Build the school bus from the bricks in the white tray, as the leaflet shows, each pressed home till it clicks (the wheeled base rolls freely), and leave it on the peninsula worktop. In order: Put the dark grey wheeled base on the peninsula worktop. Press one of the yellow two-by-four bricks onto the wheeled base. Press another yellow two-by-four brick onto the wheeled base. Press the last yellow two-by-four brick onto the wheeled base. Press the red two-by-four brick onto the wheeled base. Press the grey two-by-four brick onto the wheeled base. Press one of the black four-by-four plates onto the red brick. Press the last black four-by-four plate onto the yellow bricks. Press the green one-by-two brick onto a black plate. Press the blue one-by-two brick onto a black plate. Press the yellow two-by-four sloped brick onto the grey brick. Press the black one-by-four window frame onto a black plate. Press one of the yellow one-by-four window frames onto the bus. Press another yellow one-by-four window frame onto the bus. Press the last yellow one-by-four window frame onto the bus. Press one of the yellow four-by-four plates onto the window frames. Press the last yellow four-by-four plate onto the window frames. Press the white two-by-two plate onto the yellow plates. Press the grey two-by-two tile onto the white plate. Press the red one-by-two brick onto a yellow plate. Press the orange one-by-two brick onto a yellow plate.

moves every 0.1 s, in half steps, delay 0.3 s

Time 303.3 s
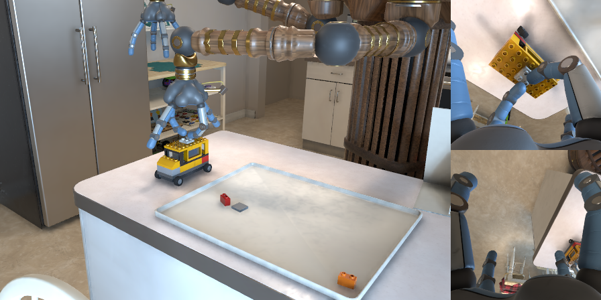C520 R433551672500600500537500407195t500390679i609500679m500609679r391500679e501497751 L470601554500600500579500438010t500516661i641500662m500486659r356500659e567526515

L503512499r496500497
L503516499t500506505m500492506r497500497
Lt500506506i501500499m500493506r495500496
Lt500507506m500491506
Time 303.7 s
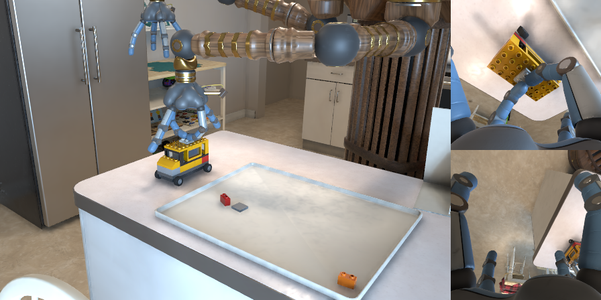C520 R433551672500600500537500407195t500390679i609500679m500609679r391500679e501496751 L470603554500600500579500438003t500512659i644500660m500490657r360500663e567527515

L503506499t500508507m500490507
L503500499t500511508m500487508
L504496498t500511508m500487508
L504494498t500510507
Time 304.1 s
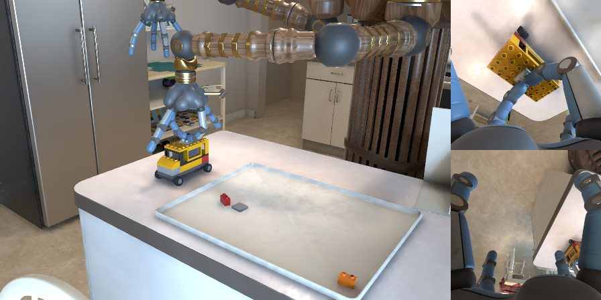C520 R433551672500600500537500407195t500390679i609500679m500609679r391500679e500497751 L470603554500600500579500438006t500513659i645500658m500488659r355500658e567527515

L506490499m500498501
L506486499t500502501m500505497
L504486498t500495496m500506496
Lt500494496
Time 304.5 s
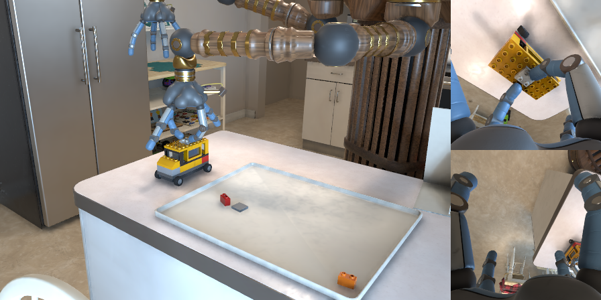C520 R433551672500600500537500407195t500390679i609500679m500609679r391500679e500497751 L469602554500600500579500438029t500524667i646500658m500475667r355500658e567527515

Lt500496497
hold
hold
hold
